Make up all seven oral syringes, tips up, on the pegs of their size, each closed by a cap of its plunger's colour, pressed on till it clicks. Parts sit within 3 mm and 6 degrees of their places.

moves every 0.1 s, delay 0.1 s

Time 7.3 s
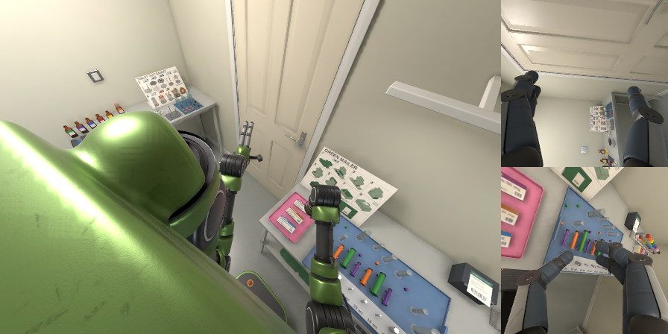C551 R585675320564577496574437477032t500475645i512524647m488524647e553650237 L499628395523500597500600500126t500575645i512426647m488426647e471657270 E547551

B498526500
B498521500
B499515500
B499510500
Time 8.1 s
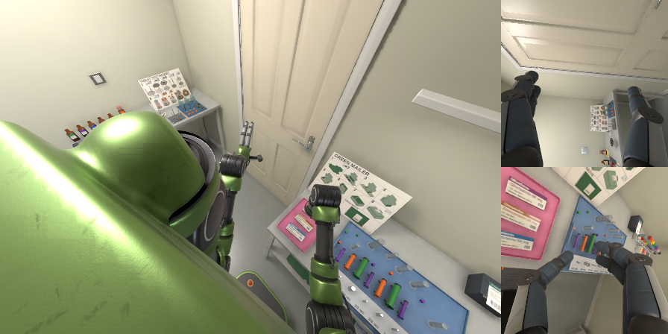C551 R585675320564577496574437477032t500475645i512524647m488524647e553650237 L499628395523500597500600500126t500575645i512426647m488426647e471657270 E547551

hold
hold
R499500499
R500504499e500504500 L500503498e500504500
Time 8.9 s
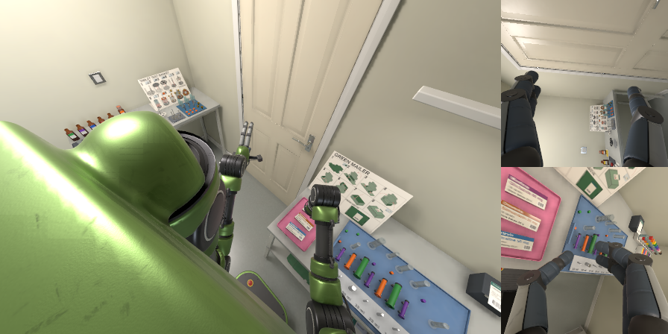C551 R585675320564577496574437477032t500475645i512524647m488524647e552650237 L499628395523500597500600500126t500575645i512426647m488426647e470657270 E547551

R500531498e500528499 L500531499e499527498
R500529499e500528499 L500529499e500527499
R500527499e500527500 L500527498e500527500
R500525499e500527501 L500525498e500527501
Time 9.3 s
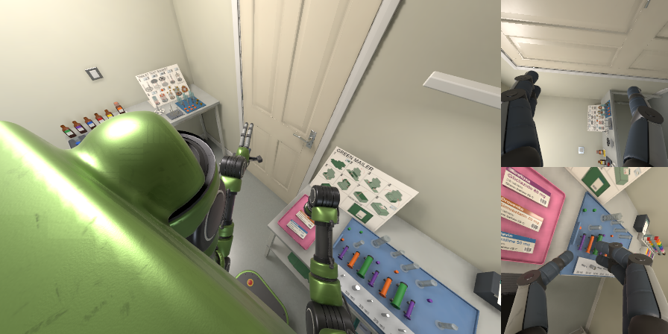C551 R585677320564577496574437477032t500475645i512524647m488524647e552650237 L499629395523500597500600500126t500575645i512426647m488426647e470657269 E547551

R500524498e500527501 L500524498e500527502
R500521498e500526502 L500520498e501528505
R500514498e500520502 L500513498e501522505
R500506499
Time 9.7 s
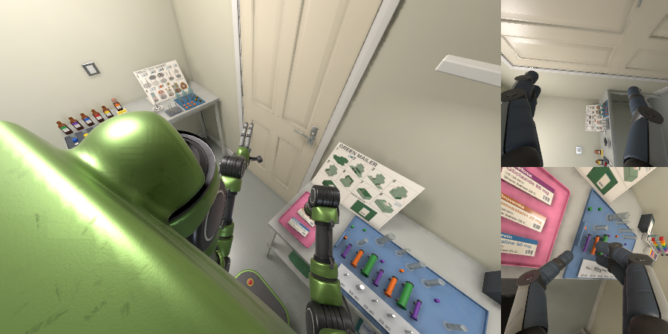C551 R585676320564577496574437477032t500475645i512524647m488524647e552650237 L499629395523500597500600500126t500575645i512426647m488426647e470657269 E547551

hold
hold
hold
E497500
E482500
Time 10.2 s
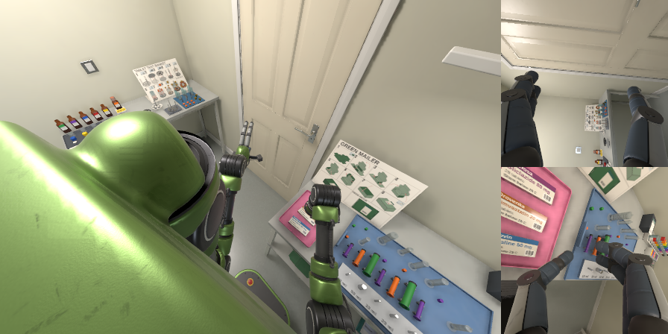C551 R585675320564577496574437477032t500475645i512524647m488524647e552650238 L499627395523500597500600500126t500575645i512426647m488426647e470657270 E547551

E455500
E423500
E392500
E366501
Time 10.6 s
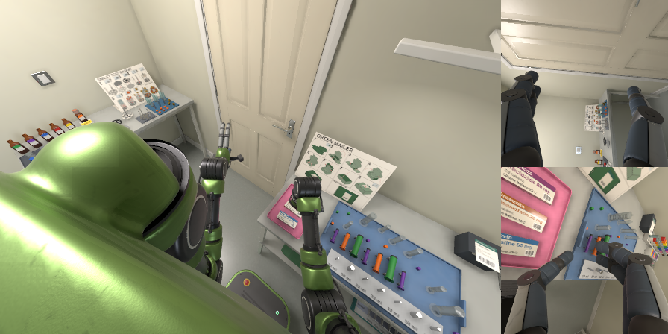C551 R565675335563577509577437493032t500475645i512524647m488524647e550650248 L466627391503500600500600500126t500575645i512426647m488426647e463657263 E536551

E349501
E341501
E344500
E356500
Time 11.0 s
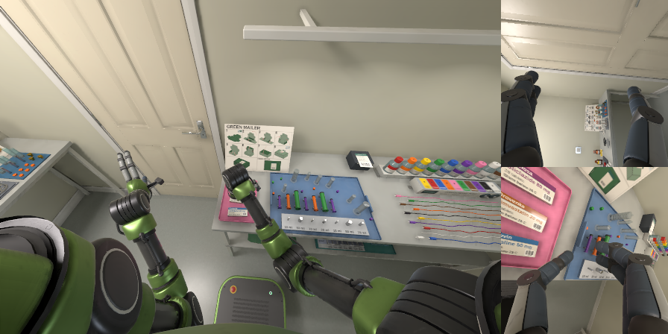C551 R493675353546577545567437540032t500475645i512524647m488524647e532650274 L380627340443500582500600500126t500575645i512426647m488426647e453657235 E500552

E378500
L501499499 E407501
E442500
hold
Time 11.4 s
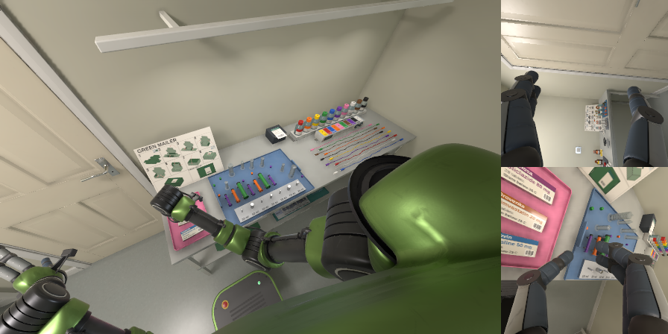C551 R435675334518577561539437567032t500475645i512524647m488524647e508650283 L343627268410500544500600500126t500575645i512426647m488426647e458657211 E471552

hold
hold
hold
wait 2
R505497503498502501500t500502500i500497500m500497500
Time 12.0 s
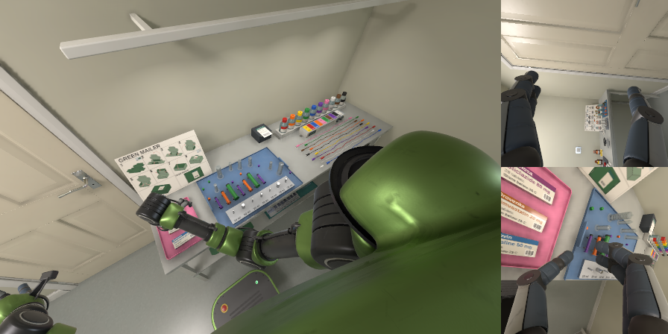C551 R429675329514577562535437570032t500475645i512524647m488524647e505650284 L341627257408500538500600500126t500575645i512426647m488426647e459657208 E467552

R510496508496504503500t500505500i500495500m500495500
R519495518492507505500i500495500m500495500
R528497528489510507500t500504499i500497499m500497499
R535498535486512508500t500515494i500488496m500488496
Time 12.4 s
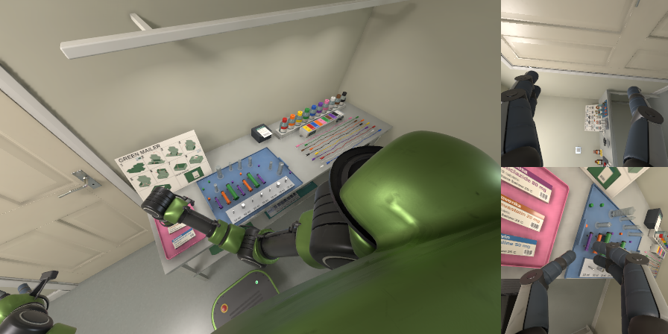C551 R432674333515581557540442571023t500479645i512520647m488520647e506650285 L341627257408500538500600500126t500575645i512426647m488426647e459657209 E467552

R538498537485513508500t500505499i500496499m500496499
R538500537485513508500t500512495i500490497m500490497
R537504537485513508500t500493503i500505502m500505502
R535512535486513508500
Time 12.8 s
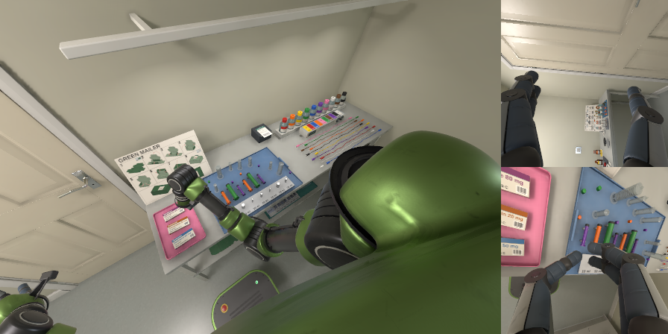C551 R444674344514590540555459573005t500490642i512512644m488512644e511651291 L341627257408500539500600500126t500575645i512426647m488426647e459657208 E467552

R533520533486513508500
R529530528486513508500
R524537523485513508500
R518543517485513508500
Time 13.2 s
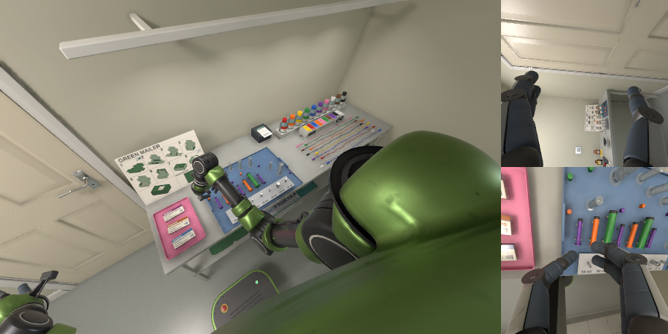C551 R454681355510597523569477569019t500481645i512518646m488518646e517652296 L341627257408500539500600500126t500575645i512426647m488426647e459657208 E467552

R513546512486513508500
R509547507487512508500
R505545504488511507500
R503534501492507505500
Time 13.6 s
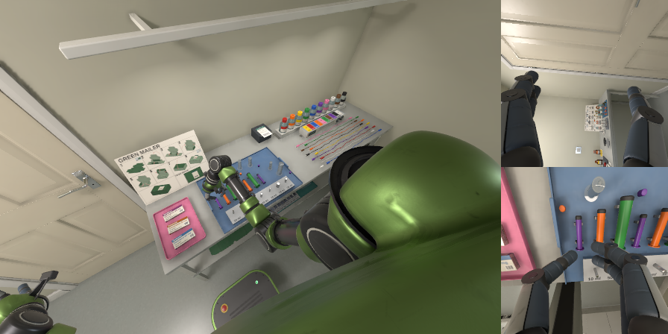C551 R458697358503600505580494560020t500481645i512518646m488518646e521652298 L341627257408500539500600500126t500575645i512426647m488426647e459657208 E467552

R501521500496504503500
R501510500
R501505500
hold
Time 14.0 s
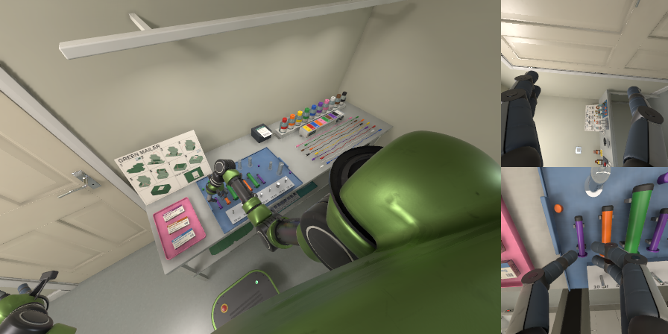C551 R458704359500600500583500556020t500481645i512518646m488518646e523652299 L341627257408500538500600500126t500575645i512426647m488426647e459657208 E467552

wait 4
R500499499
hold
hold
R498501500
R496503501
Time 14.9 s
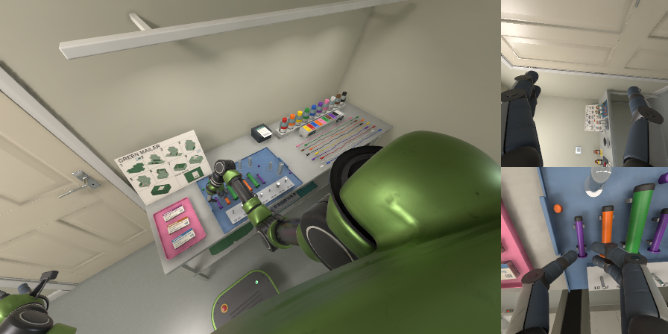C551 R458705359500600500583500556020t500481645i512518646m488518646e523652299 L341627257408500538500600500126t500575645i512426647m488426647e459657208 E467552

R494505501
R494508501
R496512500500501500500
R497515500
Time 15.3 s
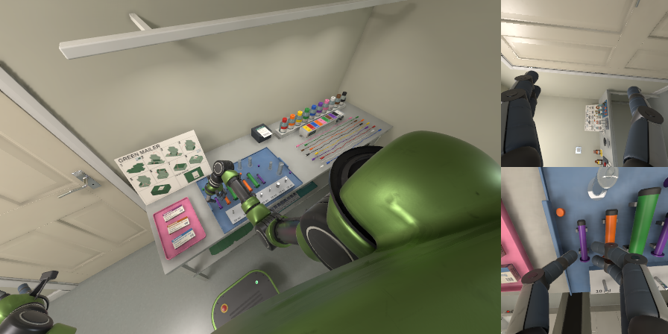C551 R456707359500600500583500556020t500481645i512518646m488518646e522652299 L341627257408500538500600500126t500575645i512426647m488426647e459657208 E467552

R499518500
R500519500
R500518500
R501515499
